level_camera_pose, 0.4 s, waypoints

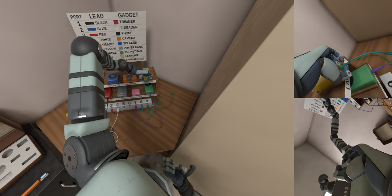R 110 452 63, 7 -99 10, -88 -1 48, 14, tips 15 21 91, 14 58 92, 6 36 62, -9 34 55. L 6 459 549, 36 93 -2, -88 33 -34, 6, tips 15 -26 90, 15 -53 91, 5 -37 60, -8 -34 52. Base. Head 40 49. Camera 1464, 0 76 65, 100 0 0
R528613266507401510412499548014t500500500i500500500m500500500r500500500 L502615387536593498412533466006t500500500i500500500m500500500r500500500 B500500500 E500500

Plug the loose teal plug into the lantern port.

R528613266507401510412498548014t501499500i500499500r500500499 L501615387535594497412532466009t500502500i500498500m500500503r500500507 E499500
